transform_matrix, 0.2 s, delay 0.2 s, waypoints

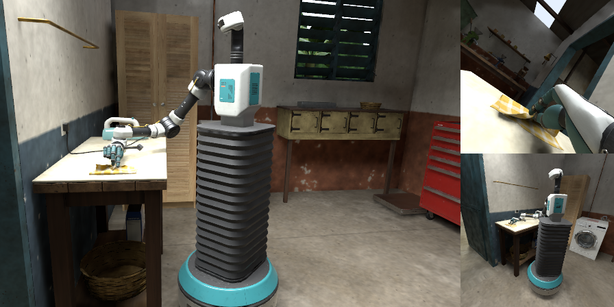R 530 -251 876, 55 55 -63, 45 45 77, 0, tips 12 47 124, 25 50 126, 7 62 124, -10 43 56, -22 42 51. Camera 1342 852 1228, -82 -53 -21, -55 83 4
matrix: -0.707 0.446 0.549 0.530 0.708 0.450 0.545 -0.251 -0.004 0.774 -0.633 0.876; gripper: 0.000; thumb: 0.012 0.047 0.124; index: 0.025 0.050 0.126; middle: 0.007 0.062 0.124; ring: -0.010 0.043 0.056; little: -0.022 0.042 0.051

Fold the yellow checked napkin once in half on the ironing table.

matrix: -0.707 0.446 0.549 0.530 0.707 0.450 0.545 -0.247 -0.004 0.774 -0.633 0.880; gripper: 0.017; thumb: 0.015 0.030 0.125; index: 0.024 0.062 0.125; middle: 0.007 0.063 0.125; ring: -0.010 0.041 0.063; little: -0.021 0.039 0.057
